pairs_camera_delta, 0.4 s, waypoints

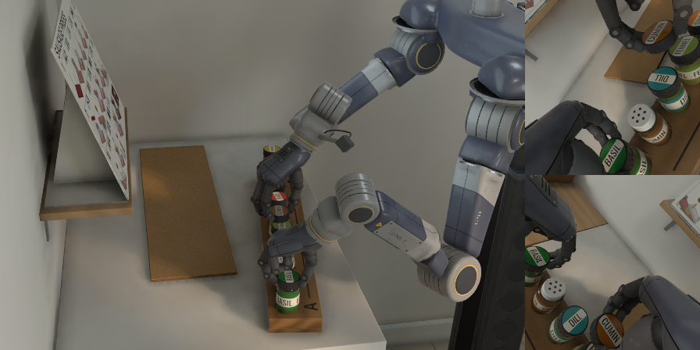R 34 72 1485, -3 88 47, -88 20 -43, 34, tips 15 22 124, 25 71 125, 5 71 125, -10 43 56, -22 42 51. L 49 192 1374, -5 88 47, 92 22 -32, 34, tips 15 -21 124, 24 -70 125, 5 -70 124, -10 -43 56, -22 -42 51. Base. Camera 1772, 3 -88 -47

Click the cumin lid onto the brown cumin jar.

R: position x=-1 y=-1 z=+2 rotation rx=+0.1 ry=+0.0 rz=+0.0 grip=-15 thumb thumb_x=+5 thumb_y=+40 thumb_z=-16 index index_x=-3 index_y=-21 index_z=-7 middle middle_x=+1 middle_y=-20 middle_z=-8 ring ring_x=+0 ring_y=+0 ring_z=+0 little little_x=+1 little_y=-1 little_z=+1 | L: position x=+1 y=+0 z=+0 rotation rx=+0.2 ry=+0.7 rz=-0.9 grip=-3 thumb thumb_x=+0 thumb_y=+1 thumb_z=+0 index index_x=+0 index_y=-1 index_z=+0 middle middle_x=+0 middle_y=+0 middle_z=+0 ring ring_x=+0 ring_y=+0 ring_z=+0 little little_x=+1 little_y=+0 little_z=+0 | base forward=+0 left=+0 turn_left=+0.0
